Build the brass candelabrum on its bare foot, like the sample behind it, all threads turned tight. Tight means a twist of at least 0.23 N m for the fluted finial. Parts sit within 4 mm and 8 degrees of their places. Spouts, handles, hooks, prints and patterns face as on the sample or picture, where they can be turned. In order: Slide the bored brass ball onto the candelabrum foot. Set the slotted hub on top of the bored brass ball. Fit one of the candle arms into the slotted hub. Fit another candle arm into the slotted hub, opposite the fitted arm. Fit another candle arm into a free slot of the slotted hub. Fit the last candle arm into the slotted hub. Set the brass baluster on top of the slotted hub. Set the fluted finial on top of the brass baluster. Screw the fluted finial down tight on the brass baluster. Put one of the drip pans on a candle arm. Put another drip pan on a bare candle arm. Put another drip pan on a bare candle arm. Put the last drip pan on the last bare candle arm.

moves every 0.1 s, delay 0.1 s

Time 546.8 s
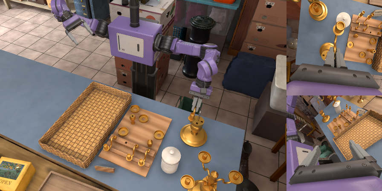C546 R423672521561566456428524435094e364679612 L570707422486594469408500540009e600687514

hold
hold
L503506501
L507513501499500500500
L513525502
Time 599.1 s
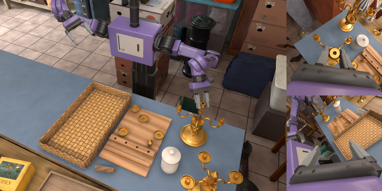C546 R423672521561566456428524435094e364679612 L582714431518578440404501472036e611709528

L500506501
L500505499
hold
hold
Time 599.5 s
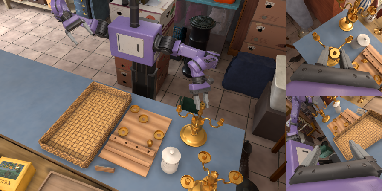C546 R423672521561566456428524435094e364679612 L582715431518578440404501472036e611709528

hold
hold
L500506500
L500513500
L500525500
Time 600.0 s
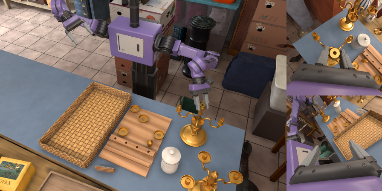C546 R423672521561566456428524435094e364679612 L582716431518578440404501472036e611709528

L500533500
L500534500
L500530500
L500522500
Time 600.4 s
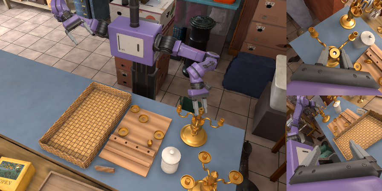C546 R423672521561566456428524435094e364679612 L582726431518578440404501472036e612713531

L500515500
L500509500
hold
hold
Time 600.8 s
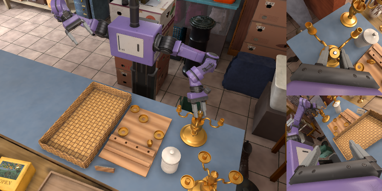C546 R423672521561566456428524435094e364679612 L582731431518578440404501472036e612716532

hold
L500501500500500500518
hold
L500500500
